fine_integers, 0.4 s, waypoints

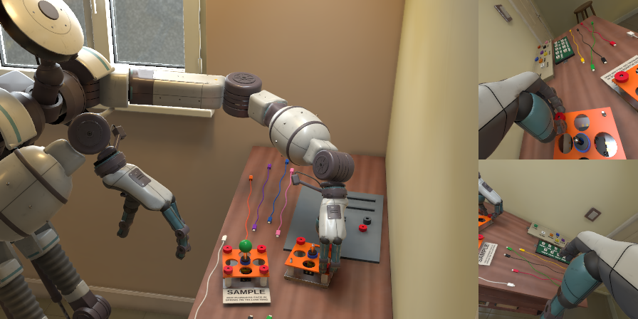R 618 -331 319, 0 0 -100, 100 0 0, 119, tips 21 -14 152, 30 130 154, 6 130 155. L 885 72 72, 1 -1 -100, -43 90 -1, 11, tips 24 -42 152, 34 -76 155, 8 -71 153. Base. Camera 1216 -1279 1059, -35 82 -45, 92 40 1
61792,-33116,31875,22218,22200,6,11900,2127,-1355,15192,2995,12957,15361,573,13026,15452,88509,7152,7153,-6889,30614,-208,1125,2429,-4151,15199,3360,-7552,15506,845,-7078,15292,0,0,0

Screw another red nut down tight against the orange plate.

61804,-33090,31903,22220,22202,2,11900,2125,-1353,15192,2996,12955,15362,572,13023,15453,88405,7060,7163,-5720,30858,-221,0,1786,-6461,14298,3048,-5709,14833,842,-6354,14911,6,2,0
